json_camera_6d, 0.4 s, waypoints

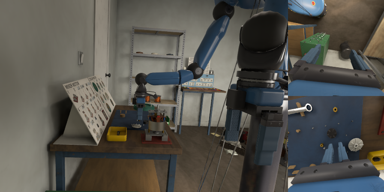R -27 125 1076, -6 98 16, 8 17 -98, 18. L 210 102 376, -6 98 16, 7 17 -98, 94. Base. Camera 350, 6 -98 -16
{"right": {"position": [-0.027, 0.125, 1.076], "rotation": [0.995, 0.045, 0.087, 0.078, 0.168, -0.983], "gripper": 0.018}, "left": {"position": [0.210, 0.102, 0.376], "rotation": [0.996, 0.047, 0.079, 0.070, 0.167, -0.983], "gripper": 0.094}, "base": [0.000, 0.000, 0.000]}

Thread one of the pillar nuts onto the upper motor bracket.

{"right": {"position": [-0.026, 0.121, 1.126], "rotation": [0.967, 0.015, 0.255, 0.249, 0.172, -0.953], "gripper": 0.018}, "left": {"position": [0.210, 0.102, 0.376], "rotation": [0.996, 0.047, 0.079, 0.070, 0.167, -0.983], "gripper": 0.094}, "base": [0.000, 0.000, 0.000]}
